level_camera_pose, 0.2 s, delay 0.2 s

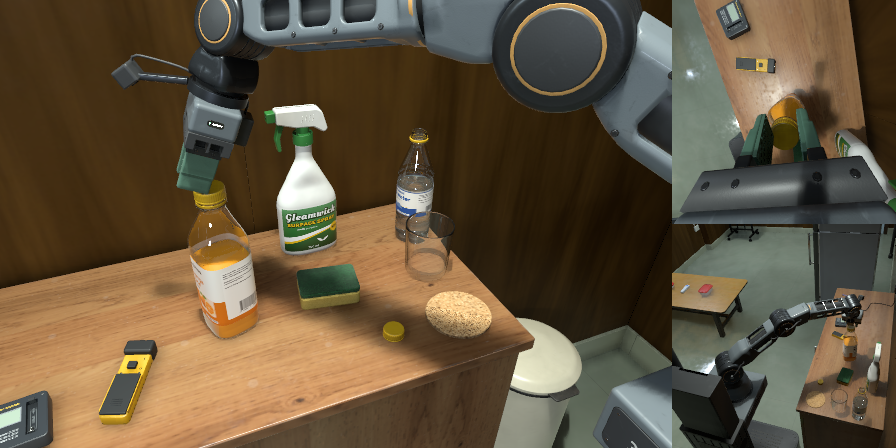R -183 295 561, -39 91 -12, -26 1 97, 31. Camera 550, -1 55 83, 100 2 0
R454574390461591488474501597031

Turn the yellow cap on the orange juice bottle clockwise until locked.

R455574390461591488474502597031
